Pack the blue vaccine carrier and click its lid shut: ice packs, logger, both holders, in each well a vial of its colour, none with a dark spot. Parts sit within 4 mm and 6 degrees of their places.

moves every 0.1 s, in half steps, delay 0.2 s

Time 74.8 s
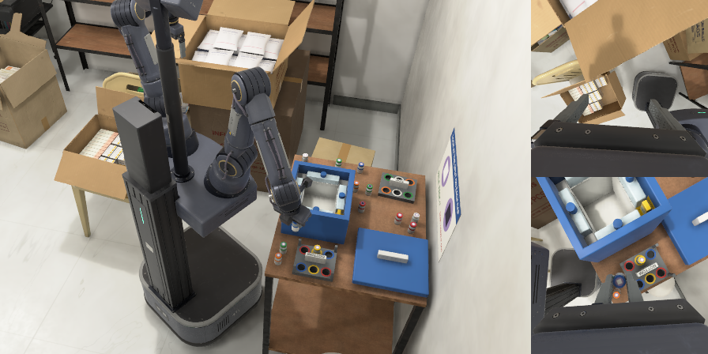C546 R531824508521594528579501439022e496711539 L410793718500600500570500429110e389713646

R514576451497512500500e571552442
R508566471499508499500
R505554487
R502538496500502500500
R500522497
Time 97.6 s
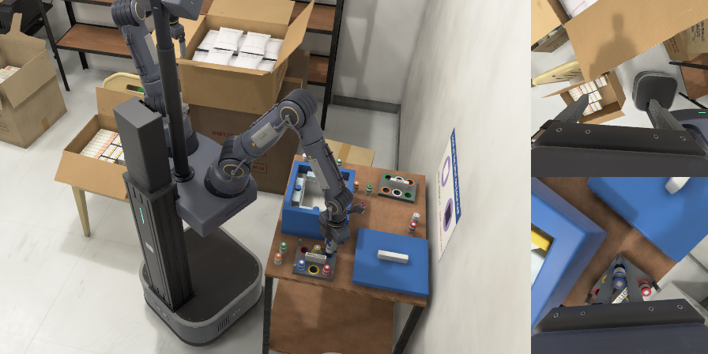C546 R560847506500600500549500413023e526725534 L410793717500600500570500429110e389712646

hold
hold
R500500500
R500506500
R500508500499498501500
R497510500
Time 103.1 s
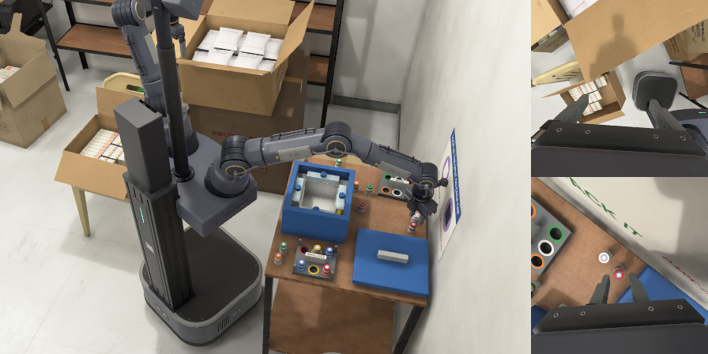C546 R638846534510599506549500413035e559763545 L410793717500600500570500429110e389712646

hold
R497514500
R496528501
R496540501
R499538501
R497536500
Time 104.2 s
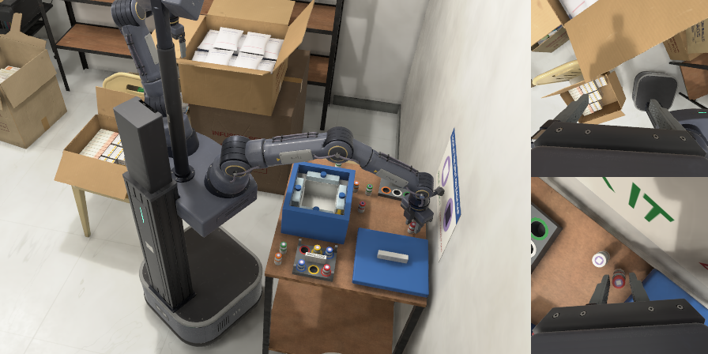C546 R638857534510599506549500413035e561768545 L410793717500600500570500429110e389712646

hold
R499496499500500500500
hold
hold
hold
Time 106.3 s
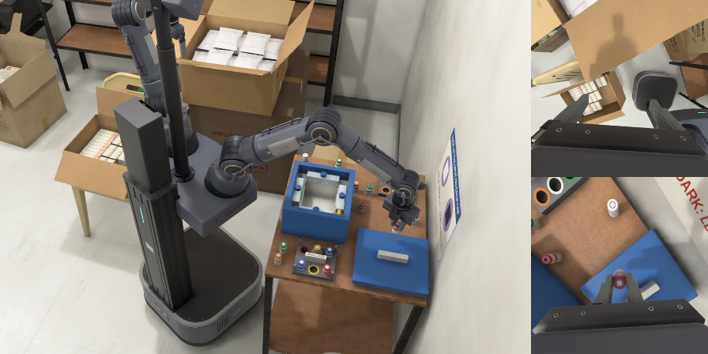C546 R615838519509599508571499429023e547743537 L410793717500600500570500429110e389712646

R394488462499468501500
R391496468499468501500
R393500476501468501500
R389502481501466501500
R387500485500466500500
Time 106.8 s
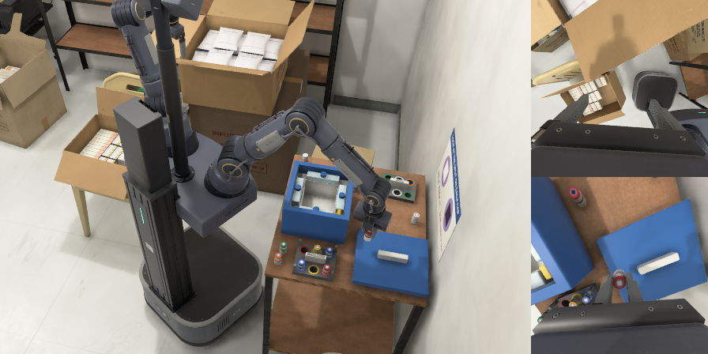C546 R588836510506599510588499452023e531729531 L410793717500600500570500429110e389712646

R391500492499468501500
R388502498499468501500
R388504503500470500500
R394504506500472500500
R402506509501472501500
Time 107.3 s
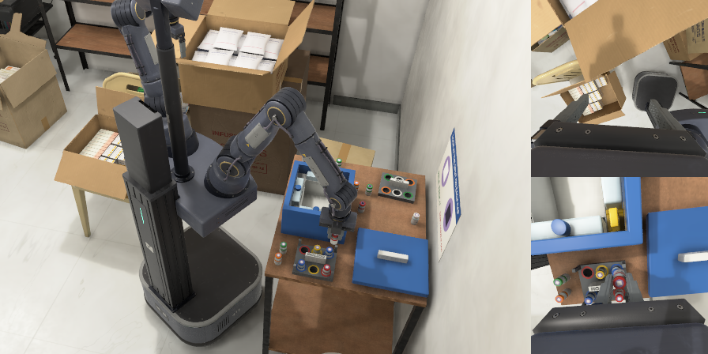C546 R560836507503599511598499480023e517720530 L410793717500600500570500429110e389712646

R422522510500478503500
R446538509499486501500
R472550505500492500500
R490550501
R499540499
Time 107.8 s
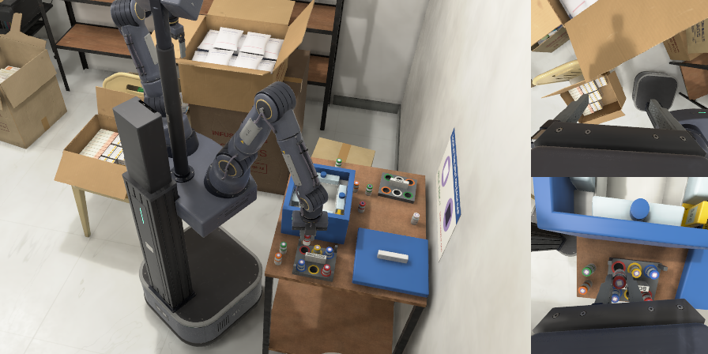C546 R539842510500599512600500499023e509717532 L410793718500600500570500429110e389712646

R500522500
R500508500
R500504500
hold
hold
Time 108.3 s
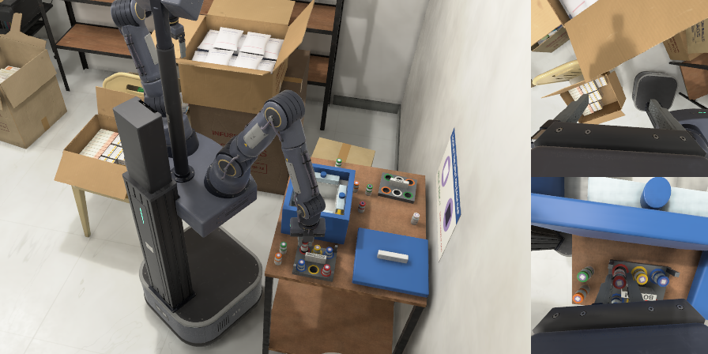C546 R539850510501599512600500499023e516721528 L410793717500600500570500429110e389712646

hold
hold
hold
R500500500
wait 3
R500502500
R501506501499500501500
R501508501
R500510500
R499510499
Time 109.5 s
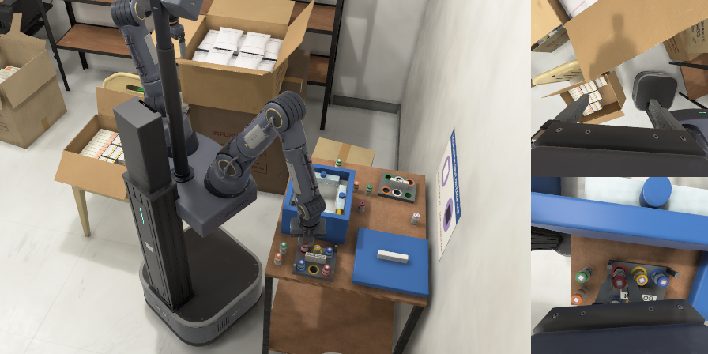C546 R539850510501599512600500499023e517721527 L410793717500600500570500429110e389712646

R500510500
R500510500
R500510500
R499510499
R499510499
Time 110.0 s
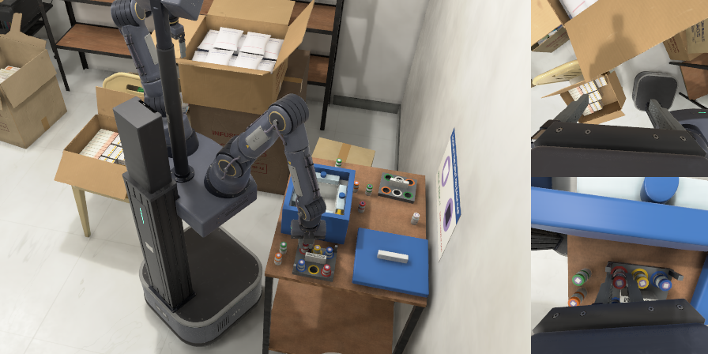C546 R540853510500599511600500499023e519723526 L410793717500600500570500429110e389712646

R500508500500500500510
R500504500500500500506
hold
hold
hold
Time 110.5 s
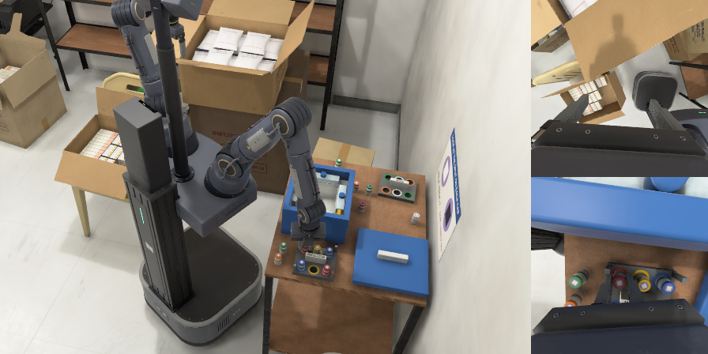C546 R540856510500599512600500499024e520725525 L410793717500600500570500429110e389712646

hold
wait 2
R497476500
R500452500
R507428502
R515414502500500500506
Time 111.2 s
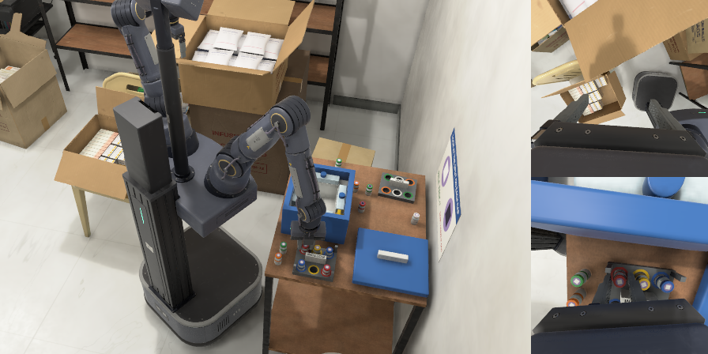C546 R540853510500599512600500499029e519724526 L410793717500600500570500429110e389712646

R535406505499502501500
R551410510496502501500
R558418512496504501500
R558430512496504501500
R565450516496504501500
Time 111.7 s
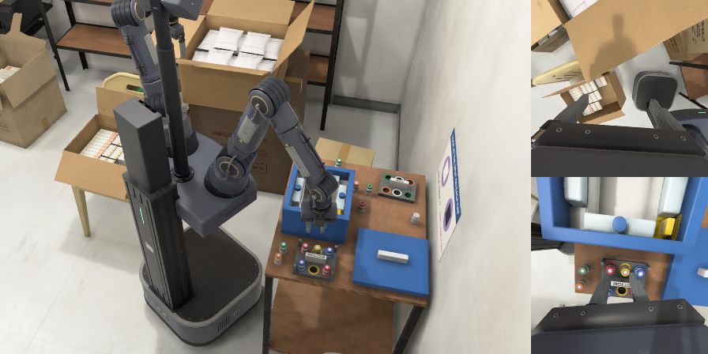C546 R548831512500600509600501498035e505715534 L410793718500600500570500429110e389712646

R570472522496504501500
R582488530494506503500
R591496539491508503500
R594498551490510501500
R588496560490510501500
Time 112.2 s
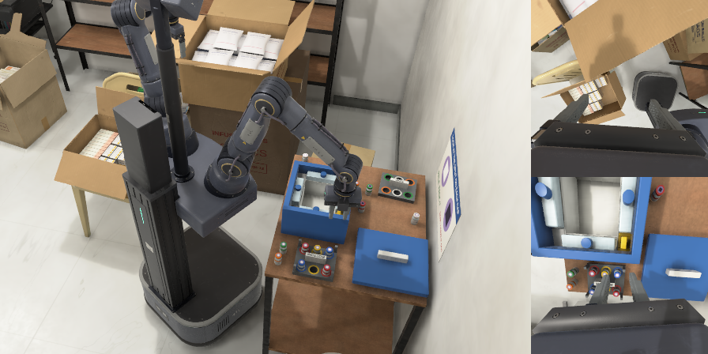C546 R564821516498600505600502494035e507715535 L410793717500600500570500429110e389712646

R578496572489510502500
R565496582487510501500
R549496591487510501500
R535494599487510501500
R518494604487510501500
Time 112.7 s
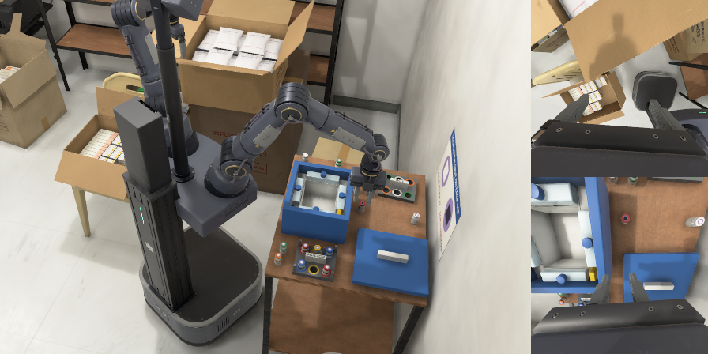C546 R588821536496600494599503484035e522721537 L410793718500600500570500429110e389712646

R503494609489510500500
R488496604490510501500
R477496604490508501500
R468498604492508500500
R464502599492508500500
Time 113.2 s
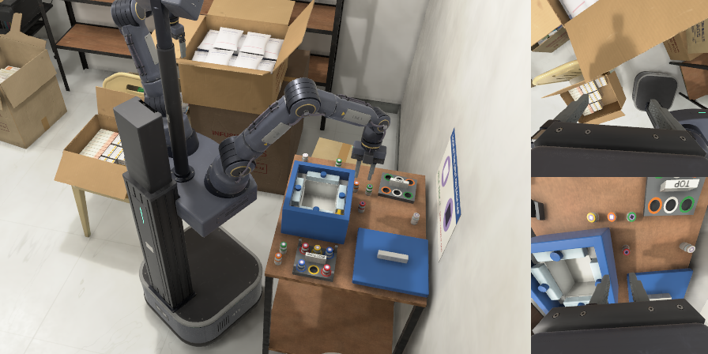C546 R591820560494599484597502476035e529724546 L410793718500600500570500429110e389712646

R463506586493506501500
R465514574494504500500
R474532549497504500500
R484552526
R493572510
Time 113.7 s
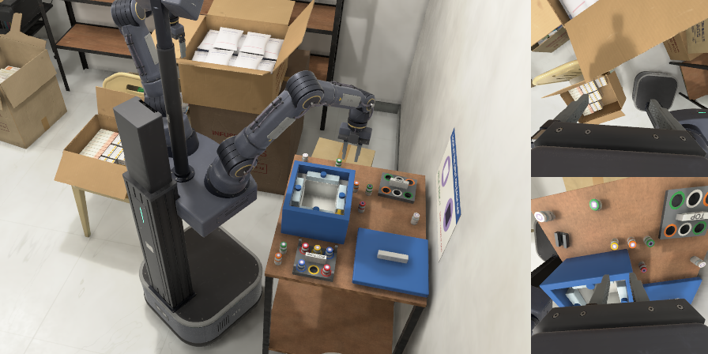C546 R582822586493597477595500470035e532725557 L410793718500600500570500429110e389712646

R497580503500500500500
R499576499
R499562499
R499540499
R499526499
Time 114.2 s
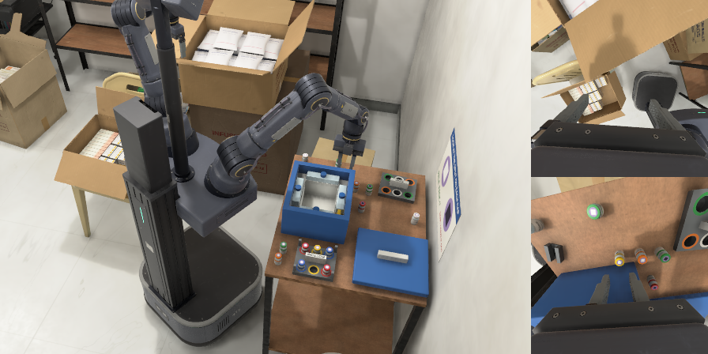C546 R580839588492597476595500470035e539731563 L410793718500600500570500429110e389712645

hold
R499502499
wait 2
R500514497
R503528497
R503538497
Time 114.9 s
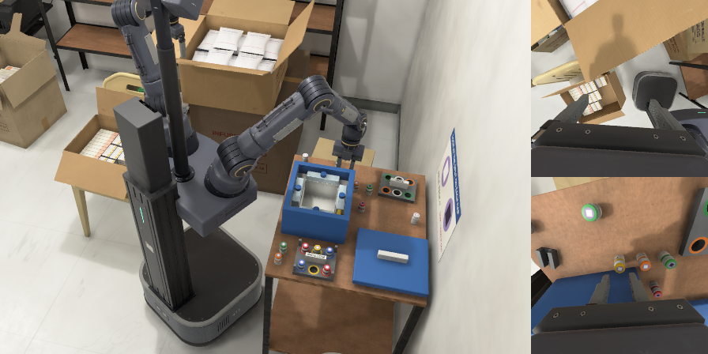C546 R580845588492597477595500469035e542734565 L410793718500600500570500429110e389712645

R500538497
R499536499
R499528499
R500514500
R499504499
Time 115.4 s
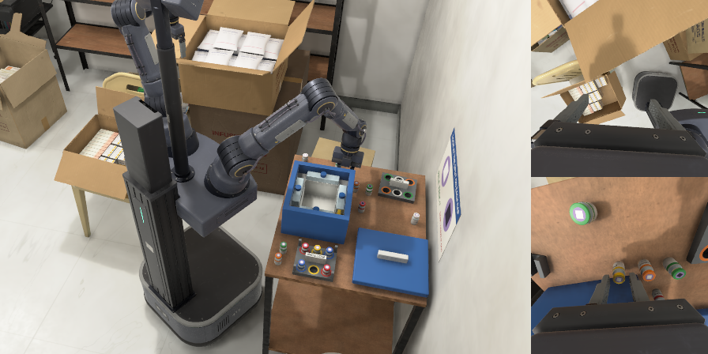C546 R581854588492597476595500470035e546739567 L410793718500600500570500429110e389712645

hold
R499498499500500500481
hold
hold
hold
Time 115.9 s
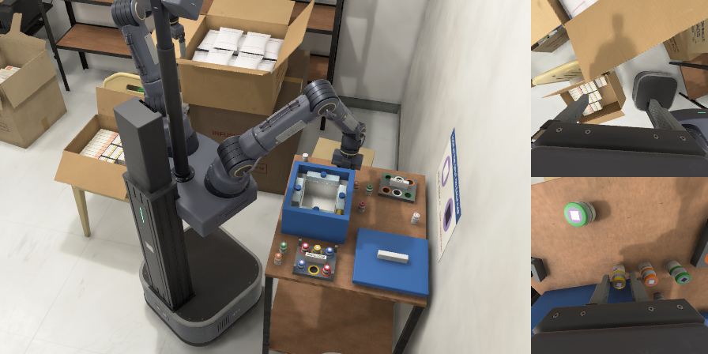C546 R581856588492597476595500469032e546740568 L410793718500600500570500429110e389712645

hold
hold
R499474499500500500492
R499448499
R497420500
R497402500
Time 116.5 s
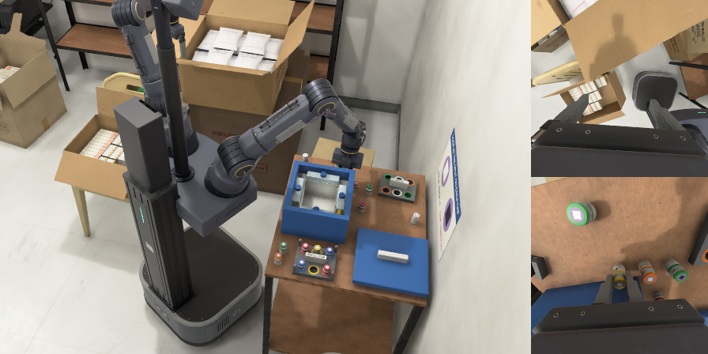C546 R581853588492597476595500470022e546739568 L410793718500600500570500429110e389712645

R499390499
R499388499
R499392493
R496406484
R493434457500502500500
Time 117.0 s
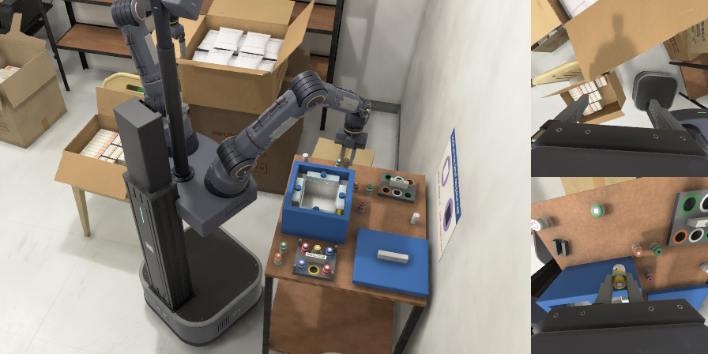C546 R581830588492597477595500469022e535728561 L410793718500600500570500429110e389712645

R490464430500504500500
R485486405500504500500
R480496393500504500500
R476498386500504500500
R474498384500504500500
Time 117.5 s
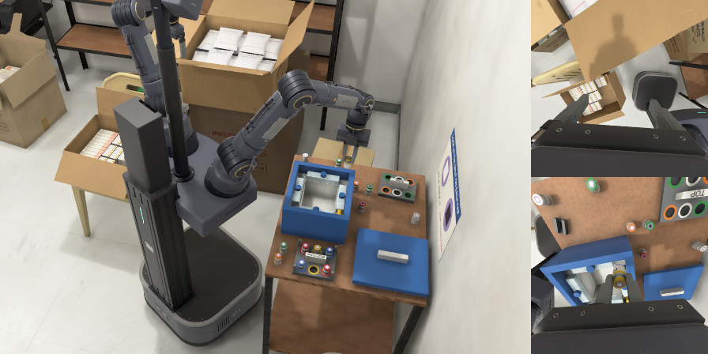C546 R578815572492597477595500467022e525721551 L410793718500600500570500429110e389712646

R470500386500504500500
R467500386500504500500
R464498388499504499500
R461498391497504500500
R459500391499504501500
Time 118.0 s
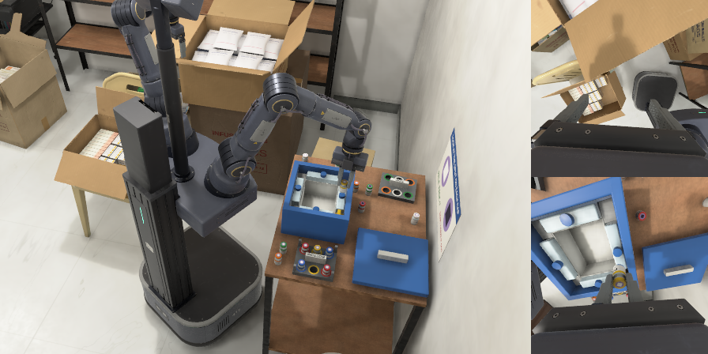C546 R571815543491597478593500464022e513716541 L410793718500600500570500429110e389712646

R457500392500504500500
R454506395500504500500
R451518398500504500500
R454540409
R455560414499504499500
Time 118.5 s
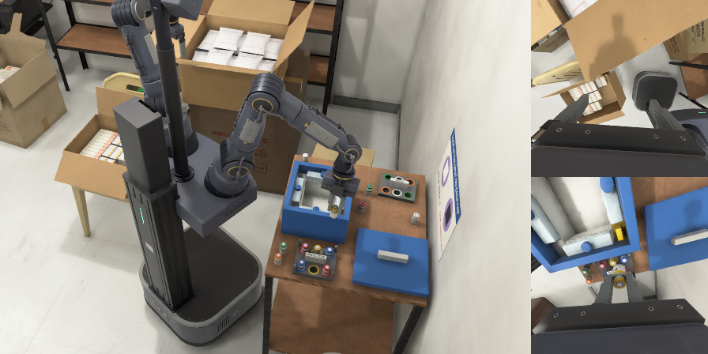C546 R560816515490597478592500461022e503713536 L410793718500600500570500429110e389712646

R456572421
R457574425
R463576439500502500500
R472578452
R483572473
